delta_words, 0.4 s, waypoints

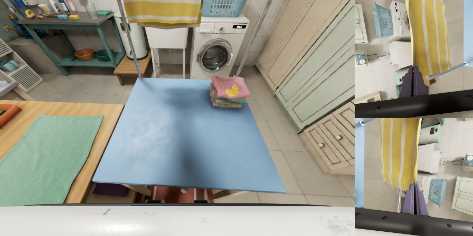R 69 -35 568, -5 56 83, 7 -82 56, 3. L -157 -36 577, 13 55 82, 3 83 -56, 3. Base. Head 0 52. Camera 1228, 0 79 61, 100 0 0

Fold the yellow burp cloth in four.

R up 29 near 19 tipaway 2 close 3 L up 28 near 19 tipaway 2 close 3 B500500500
